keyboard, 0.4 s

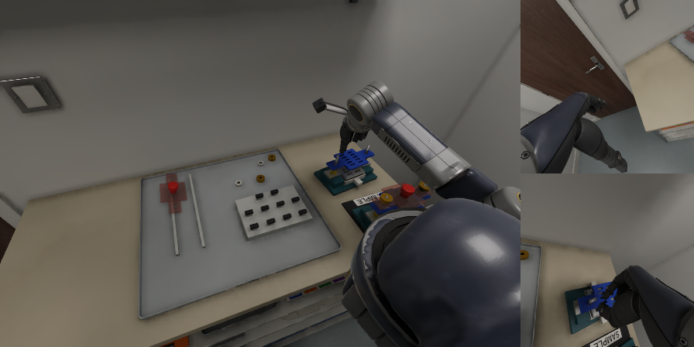R 249 441 569, 0 100 2, 33 -2 94, 0, tips 16 35 122, 17 57 123, 6 44 72, -10 40 64, -21 40 58. L -562 260 -60, 0 100 0, 56 0 -83, 96, tips 15 12 123, 21 -106 124, 4 -106 125, -13 -107 122, -28 -104 102. Base. Head -34 44. Camera 607, 0 70 72, 100 0 0

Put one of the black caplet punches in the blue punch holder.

R> a56 f20 s38 k1 q15 z7 thumb 0 1 0 index 0 -1 0 little 0 -1 0
